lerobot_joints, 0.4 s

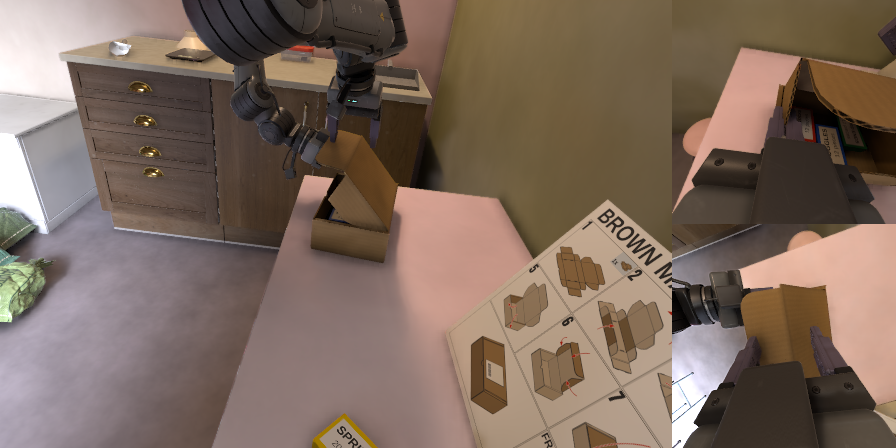R joints 19 31 -74 114 -48 -51 39, 205 18 200, 3 40 -91, 100 -3 2, 72. L joints -32 6 -43 70 48 27 21, 210 101 95, 94 -3 -34, -2 -100 1, 6. Torso joints 698. Base. Camera 281 -773 474, -10 85 -52, 98 17 10
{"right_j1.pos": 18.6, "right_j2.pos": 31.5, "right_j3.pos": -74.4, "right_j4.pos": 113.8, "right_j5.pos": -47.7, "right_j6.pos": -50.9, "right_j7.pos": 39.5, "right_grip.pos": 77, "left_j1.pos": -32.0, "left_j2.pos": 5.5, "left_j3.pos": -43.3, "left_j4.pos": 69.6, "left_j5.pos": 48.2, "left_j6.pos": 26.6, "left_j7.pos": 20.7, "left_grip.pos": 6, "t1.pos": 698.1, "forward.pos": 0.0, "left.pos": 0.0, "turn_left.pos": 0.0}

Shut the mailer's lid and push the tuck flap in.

{"right_j1.pos": 18.7, "right_j2.pos": 33.6, "right_j3.pos": -86.5, "right_j4.pos": 109.0, "right_j5.pos": -13.1, "right_j6.pos": -51.0, "right_j7.pos": 12.7, "right_grip.pos": 43, "left_j1.pos": -32.1, "left_j2.pos": 5.6, "left_j3.pos": -43.5, "left_j4.pos": 70.2, "left_j5.pos": 48.1, "left_j6.pos": 26.0, "left_j7.pos": 20.4, "left_grip.pos": 0, "t1.pos": 698.1, "forward.pos": 0.1, "left.pos": 0.0, "turn_left.pos": 0.0}
